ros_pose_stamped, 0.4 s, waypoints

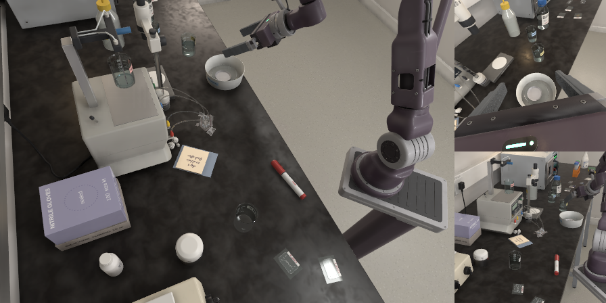R 602 -241 161, 76 -7 -65, -9 -100 0, 110. Camera 370 513 738, 15 -53 -83, -92 -38 8
pose: {position: {x: 0.6017, y: -0.2411, z: 0.1605}, orientation: {x: 0.906, y: -0.040, z: 0.421, w: 0.018}}
gripper: {position: 0.1100}

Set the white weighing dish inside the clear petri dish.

finished: true
